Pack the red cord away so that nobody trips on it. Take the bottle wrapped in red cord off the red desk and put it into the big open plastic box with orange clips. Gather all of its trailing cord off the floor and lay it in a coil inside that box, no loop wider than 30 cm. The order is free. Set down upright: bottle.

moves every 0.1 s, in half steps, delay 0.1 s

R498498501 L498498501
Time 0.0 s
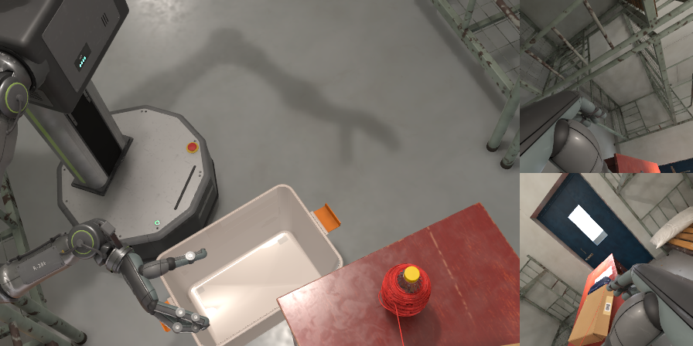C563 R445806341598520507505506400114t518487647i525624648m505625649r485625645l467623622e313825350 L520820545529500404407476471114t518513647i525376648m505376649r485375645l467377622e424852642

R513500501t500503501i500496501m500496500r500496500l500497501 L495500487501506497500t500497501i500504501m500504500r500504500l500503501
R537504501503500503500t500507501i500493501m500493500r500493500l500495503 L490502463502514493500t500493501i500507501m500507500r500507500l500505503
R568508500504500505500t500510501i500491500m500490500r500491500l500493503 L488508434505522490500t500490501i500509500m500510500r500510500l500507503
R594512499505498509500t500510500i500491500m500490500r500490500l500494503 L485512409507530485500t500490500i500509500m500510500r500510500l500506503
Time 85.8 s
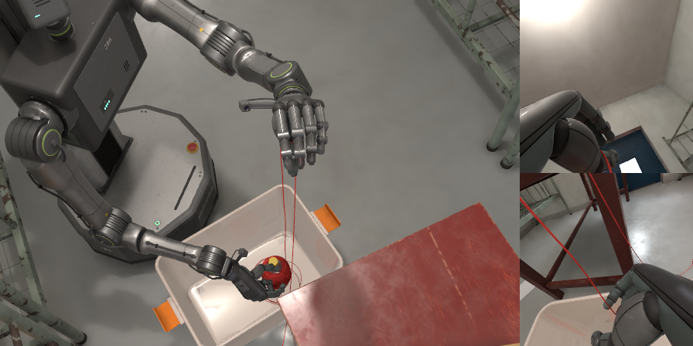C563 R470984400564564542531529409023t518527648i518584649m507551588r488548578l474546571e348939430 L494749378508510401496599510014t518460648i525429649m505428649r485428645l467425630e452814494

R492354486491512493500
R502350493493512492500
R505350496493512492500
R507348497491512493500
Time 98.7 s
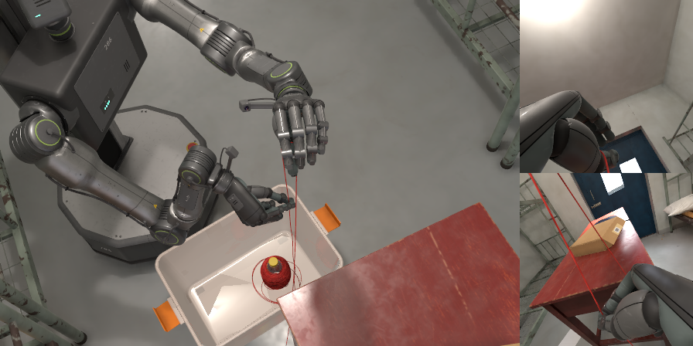C563 R487863410580554525522511403000t516551648i520561649m508554575r488551566l474550561e402909420 L494749378508510401496599510014t518460648i525429649m505428649r485428645l467425630e452814494

hold
hold
hold
Lt499500500
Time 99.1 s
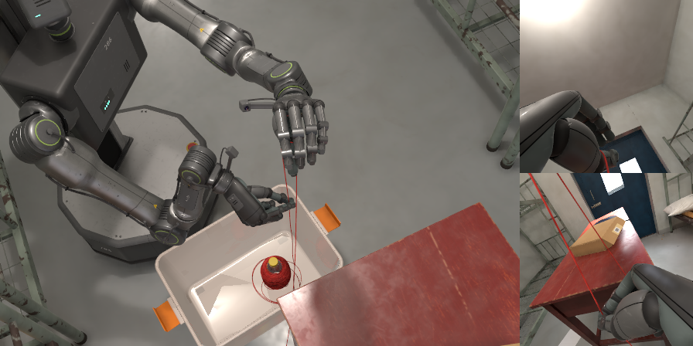C563 R487863410580554525522511403000t516551648i520561649m508554575r488551566l474550561e402909420 L494749378508510401496599510013t518460648i525429649m505428649r485428645l467425630e452814494

hold
hold
hold
hold
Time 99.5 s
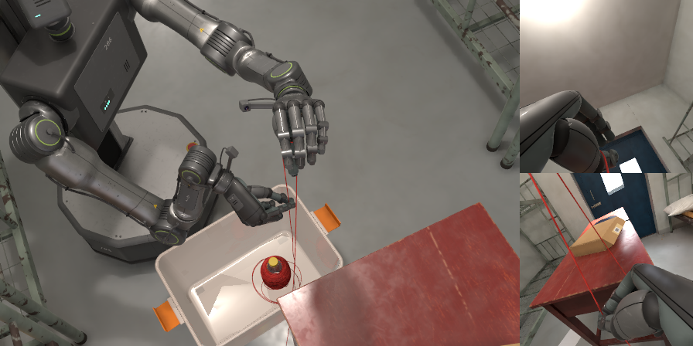C563 R487863410580554525522511403000t516551648i520561649m508554575r488551566l474550561e402909420 L494749378508510401496599510013t517460648i525429649m505428649r485428645l467425630e452814494

hold
hold
hold
Lt501500500
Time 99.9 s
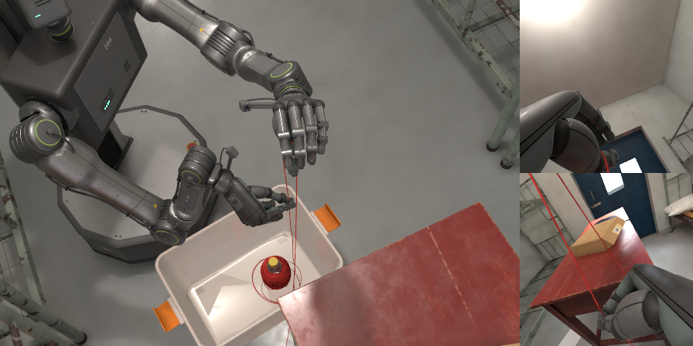C563 R487863410580554525522511403000t516551648i520561649m508554575r488551566l474550561e402909420 L494749378508510401496599510013t517460648i525429649m505428649r485428645l467425630e452814494

hold
hold
R500508523503494501500
R502522544507486502500
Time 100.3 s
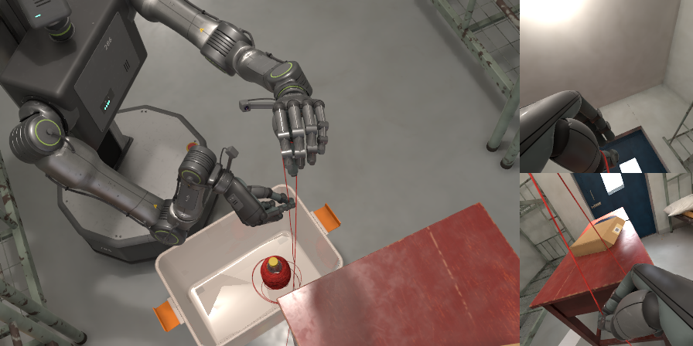C563 R487863410580554525522511403000t516551648i520561649m508554575r488551566l474550561e402909420 L494749378508510401496599510013t518460648i525429649m505428649r485428645l467425630e452814494

R505542571511478502500
R506560590516470503500
R501576600518466504500
R494586605520464507500
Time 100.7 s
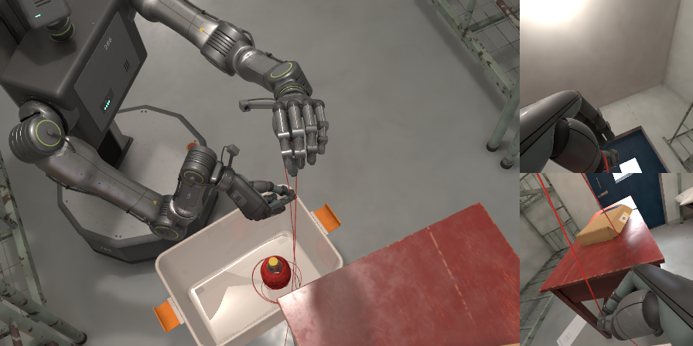C563 R487869420576554535532516407000t516551648i520561649m508554575r488551566l474550561e400913426 L494749378508510401496599510014t518460648i525429649m505428649r485428645l467425630e452814494

R479592602519464510500 Lt500499500
R464596597517466511500
R445598587515468511500
R431596577513470512500 Lt499500500
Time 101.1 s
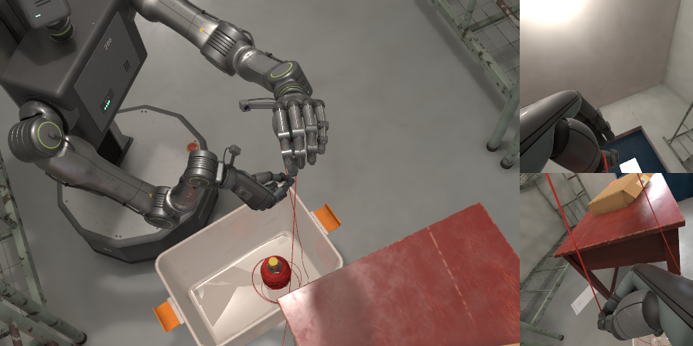C563 R485884437565552555548528417000t516551648i520561649m508554575r488551566l474550561e392922438 L494749379508510401496599510013t518460648i525429649m505428649r485428645l467425630e452814494

R417596563511472513500
R408596550509474514500
R400598529508476514500
R395598512508480514500
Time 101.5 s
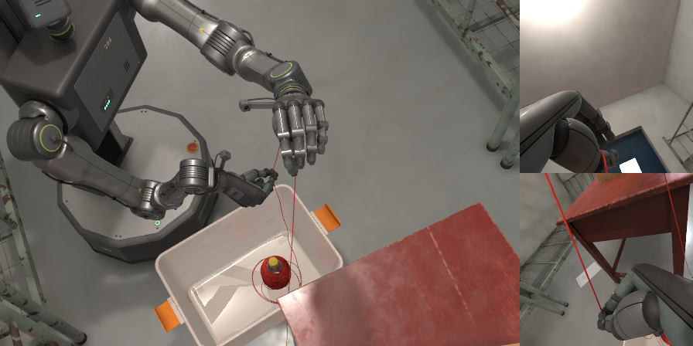C563 R472901449552552568558537427000t516551648i520561649m508554575r488551566l474550561e378930448 L494749379508510401496599510013t517460648i525429649m505428649r485428645l467425630e452814494

R394598491505482513500
R397598475502486512500
R404598455500490511500
R411598439500492511500
